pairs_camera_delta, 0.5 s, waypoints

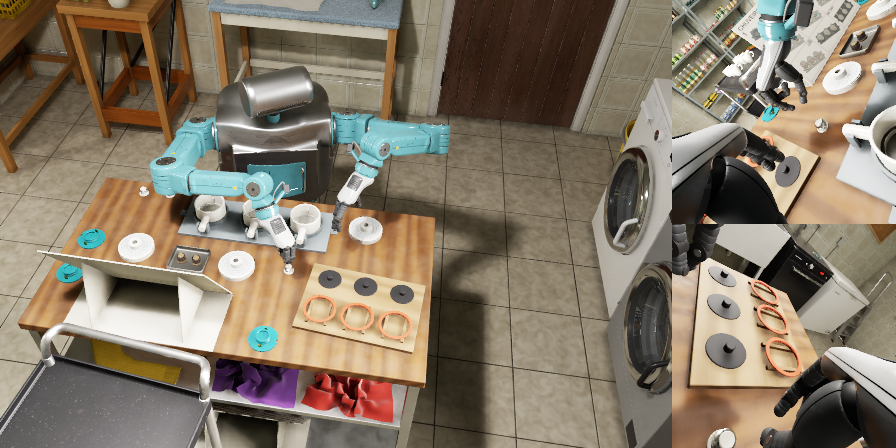R -143 93 1762, -3 69 72, 54 62 -57, 6, tips 16 32 123, 16 62 124, 6 44 73. L 33 -26 1811, -3 70 72, 57 -58 58, 96, tips 15 11 123, 21 -105 125, 4 -105 125. Base. Camera 1418, 2 -70 -72

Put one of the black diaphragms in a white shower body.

R: position x=+109 y=+29 z=+10 rotation rx=-0.7 ry=-0.1 rz=-0.4 grip=+11 thumb thumb_x=-1 thumb_y=-8 thumb_z=+2 index index_x=-1 index_y=+7 index_z=+2 middle middle_x=+0 middle_y=+0 middle_z=+1 | L: position x=+118 y=+28 z=-35 rotation rx=+0.1 ry=-6.5 rz=-6.9 thumb thumb_x=+0 thumb_y=+0 thumb_z=+0 index index_x=+0 index_y=+0 index_z=+0 middle middle_x=+0 middle_y=+0 middle_z=+0 | base forward=+0 left=+0 turn_left=+0.0
